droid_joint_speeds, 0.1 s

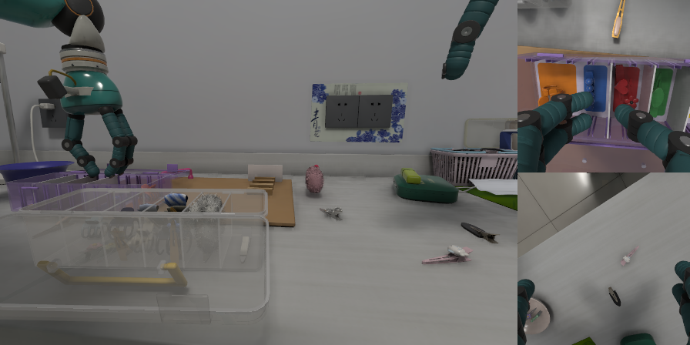R joints 137 52 -71 105 112 -98 -4, 438 -33 943, 0 0 -100, 0 100 0, 126, tips 0 -75 146, 12 74 147, -12 74 147. L joints 129 131 -100 118 -77 83 132, 353 494 822, 4 -6 -100, -49 87 -7, 20, tips 0 19 145, 12 -18 147, -12 -18 147. Torso joints 306. Base. Head 34 10. Camera 163 52 884, 81 56 -17, 56 -83 0

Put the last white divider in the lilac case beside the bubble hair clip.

[0.00, 0.00, 0.00, -0.01, 0.00, 0.00, -0.01, 0.00, 0.000, 0.000, 0.000, 0.000, 0.000, 0.000, 0.000, 0.000, 0.000, -0.04, -0.62, 0.09, -0.32, 0.06, 0.04, -0.55, 0.84, 0.000, 0.000, 0.000, 0.000, 0.000, 0.000, 0.000, 0.000, 0.000, 0.000, 0.000, 0.000, 0.00, 0.00, 0.00]
